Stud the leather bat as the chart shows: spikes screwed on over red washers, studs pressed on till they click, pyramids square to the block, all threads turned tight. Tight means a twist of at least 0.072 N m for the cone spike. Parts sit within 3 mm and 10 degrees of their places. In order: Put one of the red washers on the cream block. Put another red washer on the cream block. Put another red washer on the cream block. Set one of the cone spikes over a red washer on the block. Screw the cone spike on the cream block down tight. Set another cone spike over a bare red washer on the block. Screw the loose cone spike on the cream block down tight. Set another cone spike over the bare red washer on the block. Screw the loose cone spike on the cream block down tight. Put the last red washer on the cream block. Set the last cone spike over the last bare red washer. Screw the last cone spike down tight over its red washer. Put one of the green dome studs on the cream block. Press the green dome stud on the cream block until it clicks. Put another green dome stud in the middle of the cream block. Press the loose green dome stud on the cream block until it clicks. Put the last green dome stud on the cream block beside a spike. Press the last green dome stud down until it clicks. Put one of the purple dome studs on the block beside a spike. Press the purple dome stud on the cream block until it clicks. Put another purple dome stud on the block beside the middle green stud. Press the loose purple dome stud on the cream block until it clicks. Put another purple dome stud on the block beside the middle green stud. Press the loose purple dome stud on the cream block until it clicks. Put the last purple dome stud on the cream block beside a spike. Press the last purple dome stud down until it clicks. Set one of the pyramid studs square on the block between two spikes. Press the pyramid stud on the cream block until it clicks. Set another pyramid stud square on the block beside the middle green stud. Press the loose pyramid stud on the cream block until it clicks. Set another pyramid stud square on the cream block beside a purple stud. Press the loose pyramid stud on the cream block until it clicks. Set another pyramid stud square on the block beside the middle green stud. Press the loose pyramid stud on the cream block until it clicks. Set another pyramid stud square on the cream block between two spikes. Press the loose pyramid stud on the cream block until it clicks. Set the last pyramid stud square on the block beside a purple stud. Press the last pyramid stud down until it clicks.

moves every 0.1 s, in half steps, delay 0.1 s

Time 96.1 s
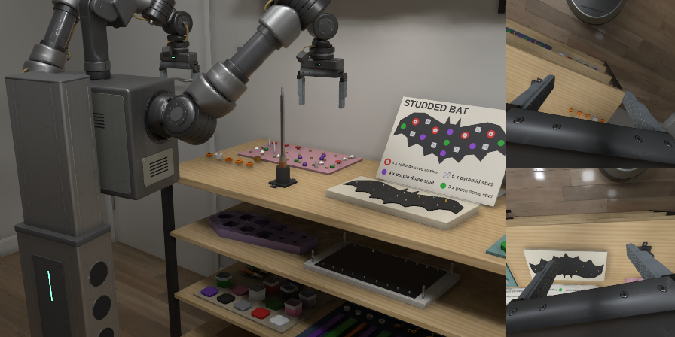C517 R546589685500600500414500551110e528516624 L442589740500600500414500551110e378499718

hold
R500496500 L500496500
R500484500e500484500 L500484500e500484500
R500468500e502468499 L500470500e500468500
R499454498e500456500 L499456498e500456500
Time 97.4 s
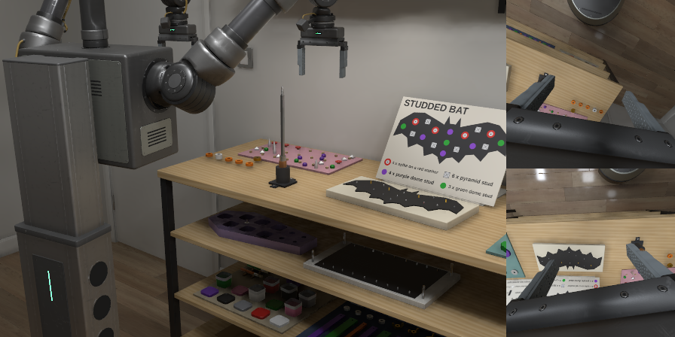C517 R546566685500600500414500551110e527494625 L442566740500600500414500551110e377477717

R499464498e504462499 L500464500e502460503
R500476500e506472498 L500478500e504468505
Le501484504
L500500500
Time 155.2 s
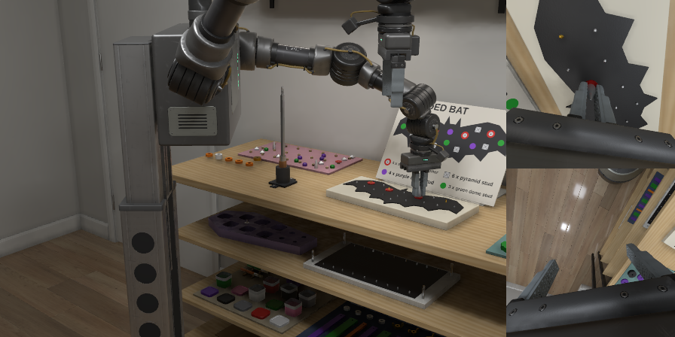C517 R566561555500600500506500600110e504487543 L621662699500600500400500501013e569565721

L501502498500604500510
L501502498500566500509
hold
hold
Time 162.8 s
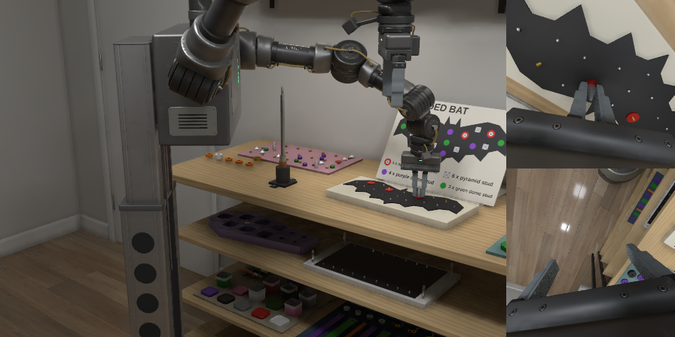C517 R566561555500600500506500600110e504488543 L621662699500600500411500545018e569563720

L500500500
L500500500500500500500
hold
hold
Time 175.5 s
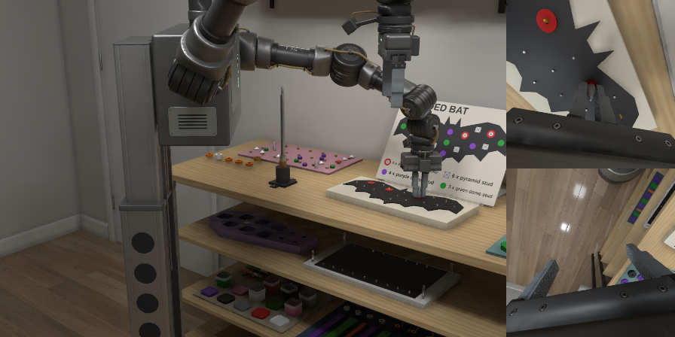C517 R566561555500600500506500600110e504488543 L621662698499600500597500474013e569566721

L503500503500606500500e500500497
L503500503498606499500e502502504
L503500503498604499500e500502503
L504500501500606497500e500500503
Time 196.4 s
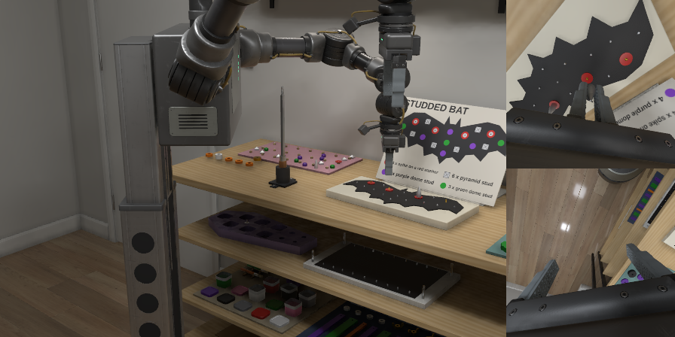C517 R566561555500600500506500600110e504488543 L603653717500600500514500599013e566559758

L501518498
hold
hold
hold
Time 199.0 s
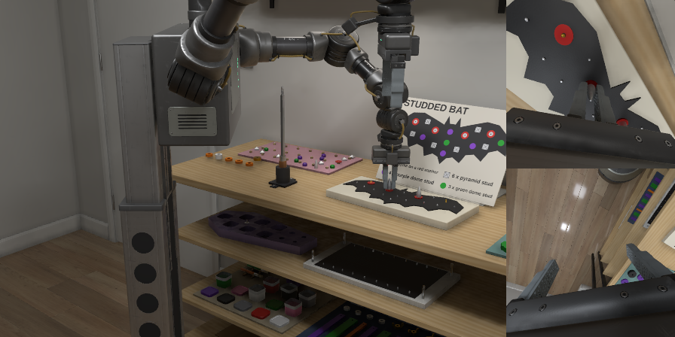C517 R566561555500600500506500600110e504488543 L603662717500600500592500460013e567556752

L502502501500612500500e501500498
L502502501500612500500e503504500
L503502500500612500500
L503502500500612500500e501504498
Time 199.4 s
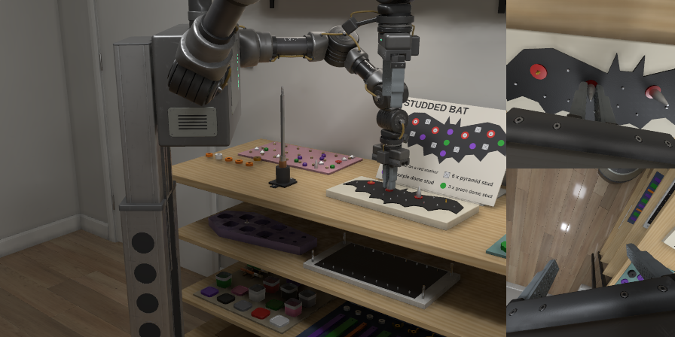C517 R565561555500600500506500600110e504488543 L603662717500600500533500406013e568555752

L503502500498610499500e498506506
L503502500498612499500e500500503
L503502500500610500500e501504498
L503502500500612500500
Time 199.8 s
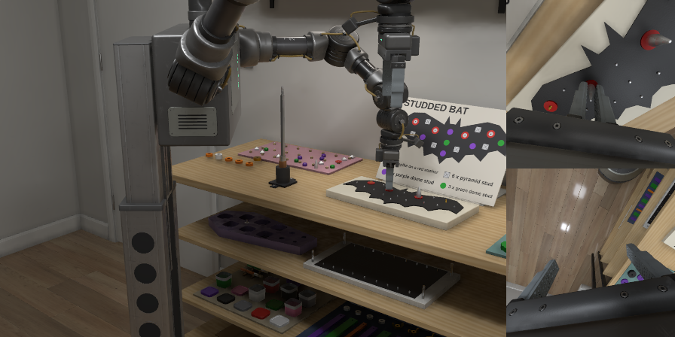C517 R565561555500600500506500600110e504488543 L603662717500600500464500407013e568556752

L503502500498612499500e502498501
L503502500498612499500e500508506
L501502498498612499500
L501502498500612500500e503502497
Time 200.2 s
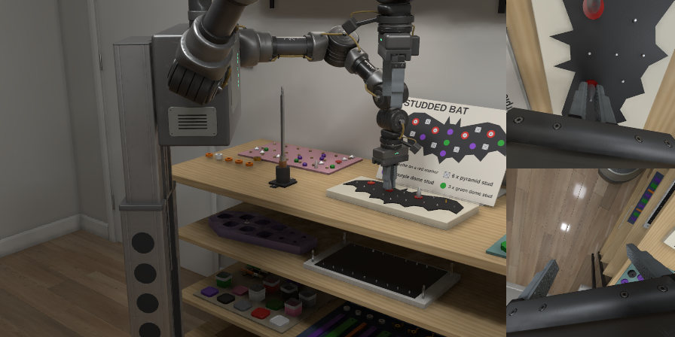C517 R566561555500600500506500600110e504488543 L603662717500600500404500473013e568556752

L501502498500612500500e503506500
L501502498500612500500
L501502498500612500500
L501502498499604502510
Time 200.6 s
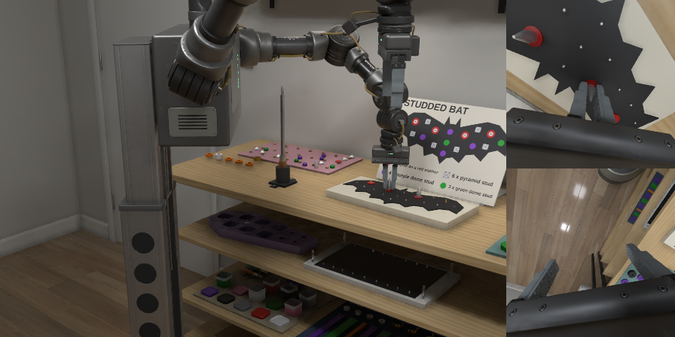C517 R566561555500600500506500600110e504488543 L603662717500600500410500543013e568554751

L501502498499566502509
hold
hold
hold
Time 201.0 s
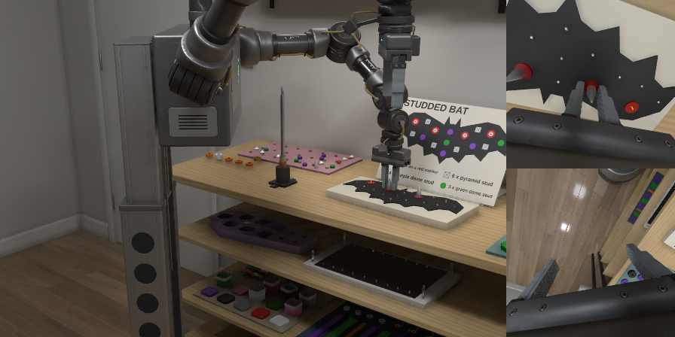C517 R566561555500600500506500600110e504488543 L603662717499600500426500567022e568552749

hold
hold
L500500500500458500500
L500500500500414500500
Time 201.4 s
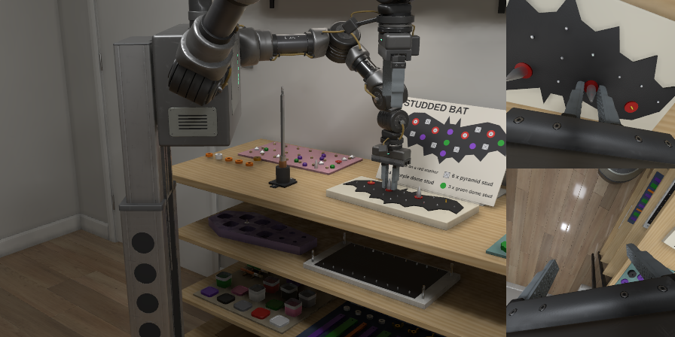C517 R566561555500600500506500600110e504488543 L603662717500600500419500559022e568553750

L499500502501394498500
L500500500501394498500
L500500500500396500500
L500500500500396500500
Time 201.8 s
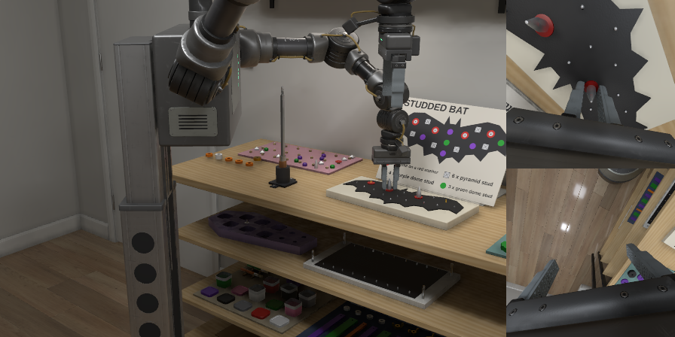C517 R566561555500600500506500600110e504488543 L603662717500600500401500486022e567558753

L498500499500394500500
L500500500500394500500
L499502502500396500500
L500500500500394500500
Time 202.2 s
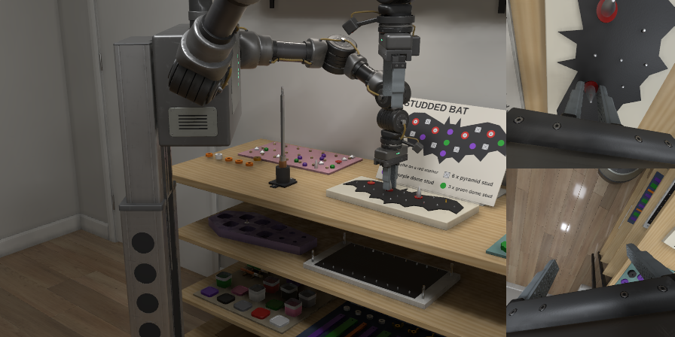C517 R566561555500600500506500600110e504488543 L603662717500600500448500415022e566564756

L500500500500394500500
L500500500500394500500
L500500500500396500500
L500500500500394500500
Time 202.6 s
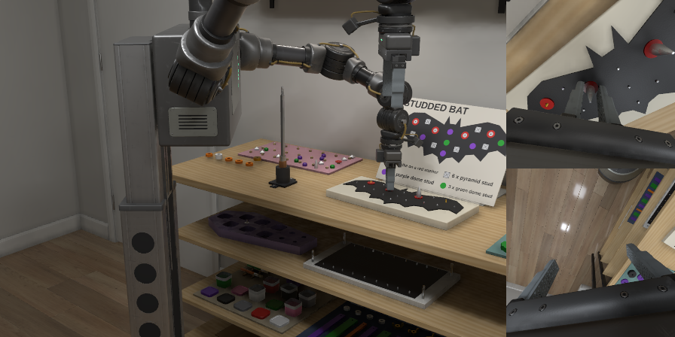C517 R566561555500600500506500600110e504488543 L603662717500600500513500401022e565569757

L500500500500394500500e500504500
L498500499502394501500
L498498499502396501500e501498496
L498502499500396500500e500498500
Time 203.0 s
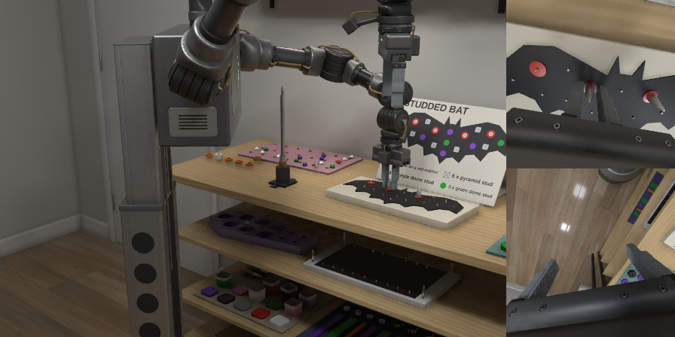C517 R566561555500600500506500600110e504488543 L603662717500600500584500446022e565570757

L500500500500396500500e500496500
L499500502500392500500e500502500
L500498500500392500500e500500500
L500500500500396500500e500502500
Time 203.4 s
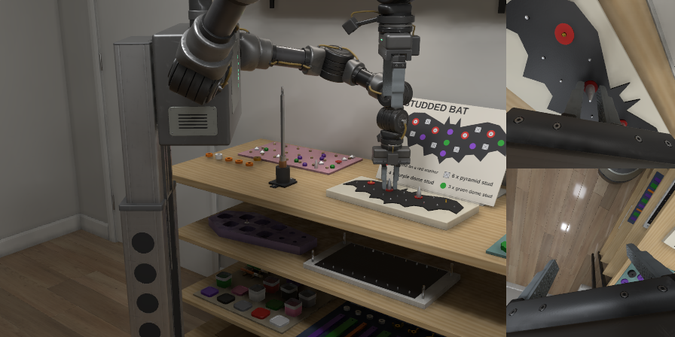C517 R566561555500600500506500600110e504488543 L603662717500600500598500521022e565570757

L500500500500396500500e501498498
L500500500500394500500
L500500500500394500500e501500498
L499500502500392500500e501500498
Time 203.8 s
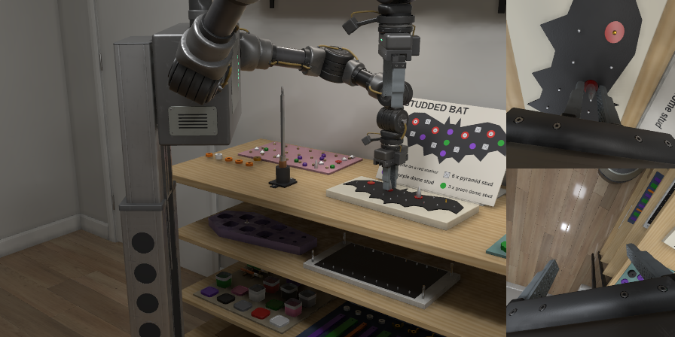C517 R566561555500600500506500600110e504488543 L603662717500600500555500584022e565571757

L500498500500394500500e501498498
L500500500500402500500e500498500
L500500500500438500500
hold
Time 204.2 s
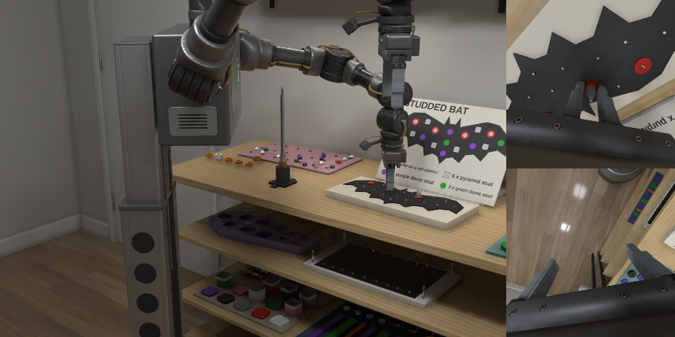C517 R566561555500600500506500600110e504488543 L603662717500600500502500600022e565570757

L499500502500496500500
L499500502500500500478
L500500500
hold
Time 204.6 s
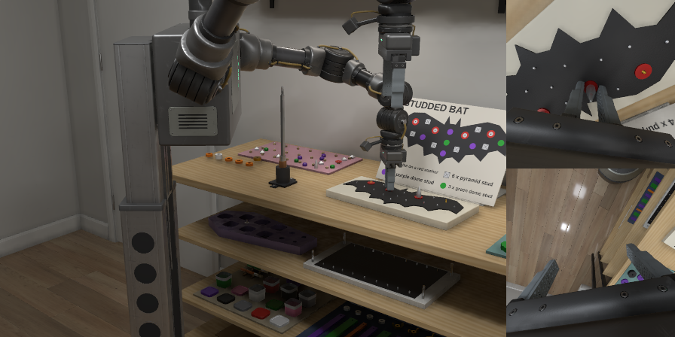C517 R566561555500600500506500600110e504488543 L603662717500600500501500600014e565570757

hold
hold
hold
L500500500500508500500
L500500500500542500500
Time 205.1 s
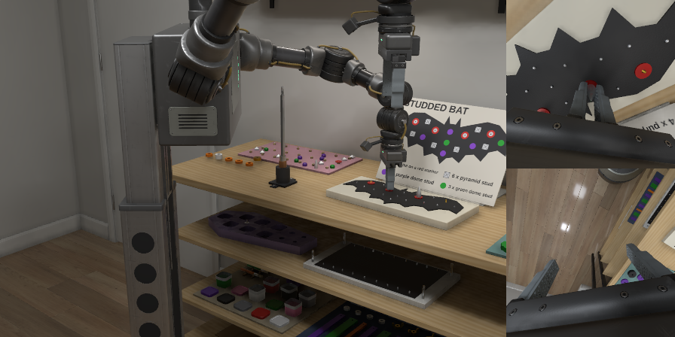C517 R566561555500600500506500600110e504488543 L603662717500600500501500600013e565570757

L500500500500582500500
L500500500500602500500e505476494
L500500500500606500500
L500500500500606500500
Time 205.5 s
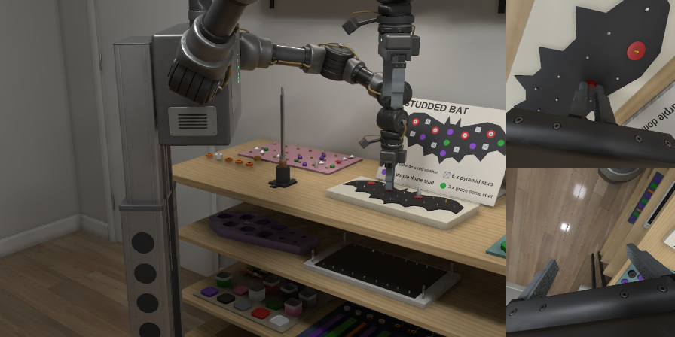C517 R566561555500600500506500600110e504488543 L603662717500600500565500576013e566566756

L500500500500604500500
L500500500500606500500e504472493
L502500501500606500500
L502500501500604500500
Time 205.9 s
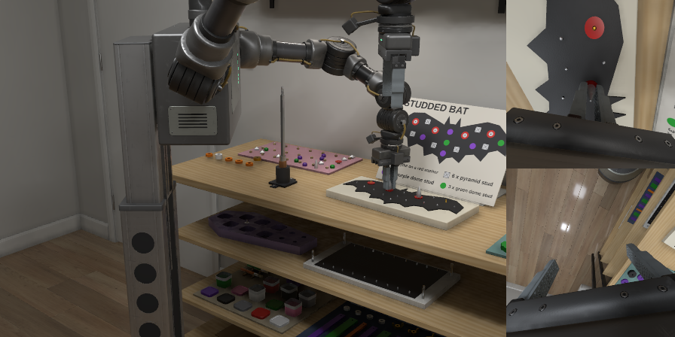C517 R566561555500600500506500600110e504488543 L603662717500600500598500519013e567561755

L502500501501606498500
L502500501501606498500
L502500501500604500500
L502500501500606500500
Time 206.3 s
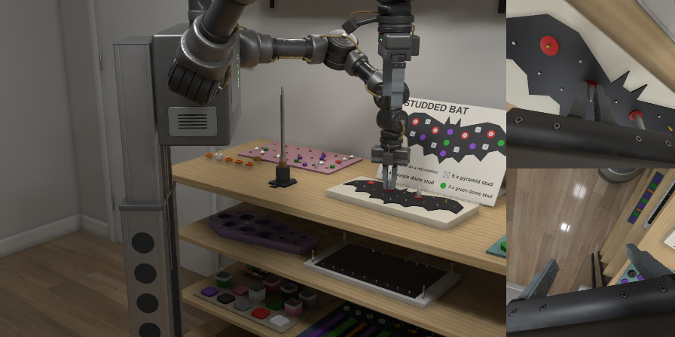C517 R566561555500600500506500600110e504488543 L603662717500600500583500445013e567557753

L502500501500606500500e502492494
L503500500500606500500e501500498
Re500500500 L503500500498606499500e500502503
L503500500498606499500e496504505
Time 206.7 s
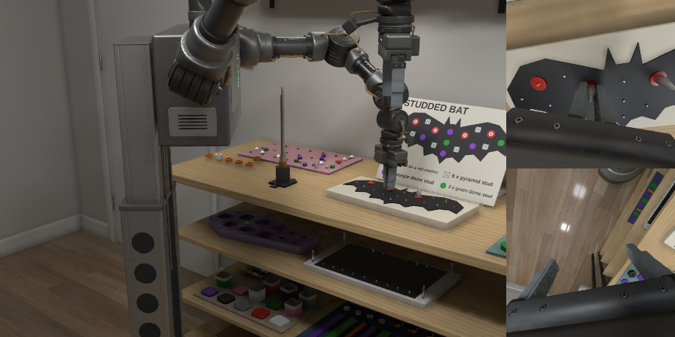C517 R565561555500600500506500600110e504489544 L602662717499600500510500401013e568556752

L503500500498604499500
L503500500498606499500e500502503
L503500500500606500500e500504500
L503500500500606500500e500504500
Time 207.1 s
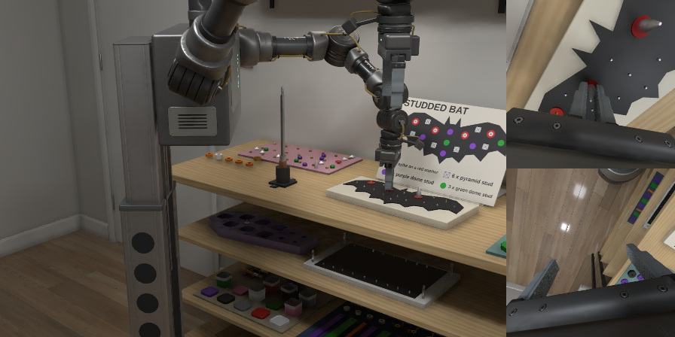C517 R566561555500600500506500600110e504488543 L603662717499600500446500416013e567556752

L504500498498606499500e500500500
L503500497498606499500e498496499
L503500497498604499500e499500502
L501500498498606499500e500498503
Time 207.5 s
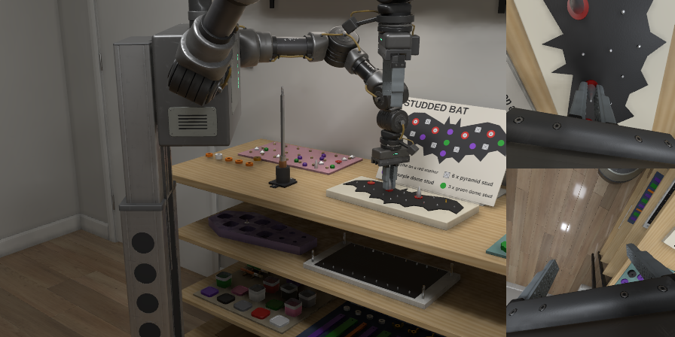C517 R566561555500600500506500600110e504488543 L603662717500600500401500488013e568556752

L501498498500606500500e500500500
L501498498500606500500
L501498498500598500510
L500498497500564500509
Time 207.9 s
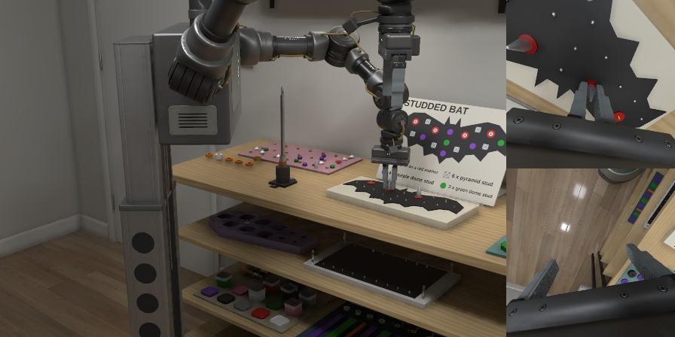C517 R566561555500600500506500600110e504488543 L603662717500600500419500559013e568554751

L500498497500524500500
L500500500
hold
hold
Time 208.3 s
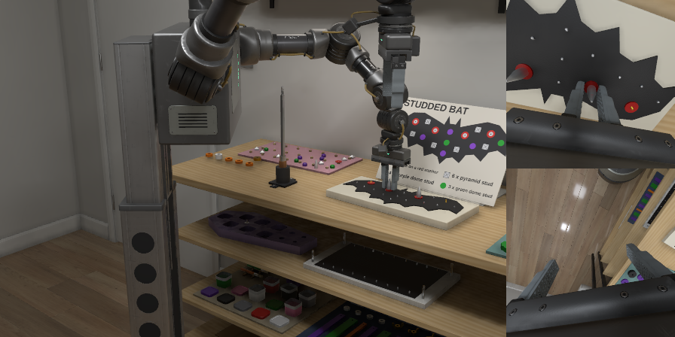C517 R566561555500600500506500600110e504488543 L603662717500600500426500568022e568554750

hold
hold
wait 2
L500500500500458500500
L500500500500414500500
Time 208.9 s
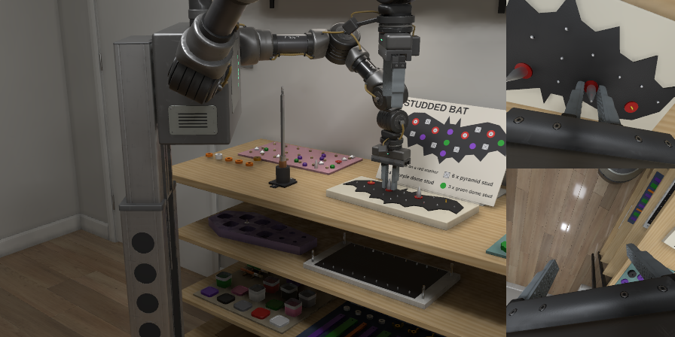C517 R566561555500600500506500600110e504488543 L603662717500600500424500565022e568554751

L500500500500394500500
L500500500500394500500
L500500500500396500500
L500500500500394500500
